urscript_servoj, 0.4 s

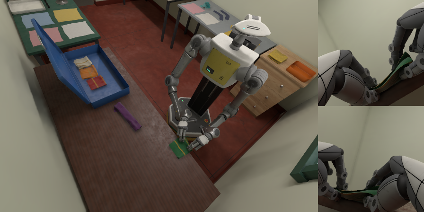R joints 25 10 -62 75 -91 -43 140, 596 151 796, 72 55 -42, 55 -7 84, 2, tips 17 42 133, 25 59 134, 6 62 134, -11 45 63. L joints -8 6 -8 100 -53 3 60, 605 225 795, 82 -14 -55, -55 7 -83, 0, tips 17 -39 135, 26 -54 136, 8 -54 137, -11 -47 60. Torso joints 676. Base. Camera 1056 170 1776, -46 -29 -84, -69 71 14
servoj([0.4376, 0.1729, -1.0821, 1.3159, -1.5938, -0.7440, 2.4387]) # right
rq_move(250) # right
set_thumb([0.017, 0.042, 0.133]) # right
set_index([0.025, 0.059, 0.134]) # right
set_middle([0.006, 0.062, 0.134]) # right
set_ring([-0.011, 0.045, 0.063]) # right
servoj([-0.1357, 0.1110, -0.1328, 1.7475, -0.9336, 0.0593, 1.0469]) # left
rq_move(255) # left
set_thumb([0.017, -0.039, 0.135]) # left
set_index([0.026, -0.054, 0.136]) # left
set_middle([0.008, -0.054, 0.137]) # left
set_ring([-0.011, -0.047, 0.060]) # left
set_torso([0.676])
set_base([0.000, 0.000, 0.0000])

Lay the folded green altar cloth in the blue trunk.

servoj([0.4256, 0.1728, -1.0652, 1.3547, -1.5523, -0.7242, 2.3870]) # right
rq_move(251) # right
set_thumb([0.016, 0.043, 0.132]) # right
set_index([0.024, 0.058, 0.134]) # right
set_middle([0.006, 0.061, 0.134]) # right
set_ring([-0.011, 0.046, 0.063]) # right
servoj([-0.1238, 0.1926, -0.1984, 1.7858, -0.9219, -0.0386, 1.0957]) # left
set_thumb([0.018, -0.057, 0.130]) # left
set_index([0.023, -0.046, 0.133]) # left
set_middle([0.006, -0.045, 0.132]) # left
set_base([0.000, 0.000, 0.0001])
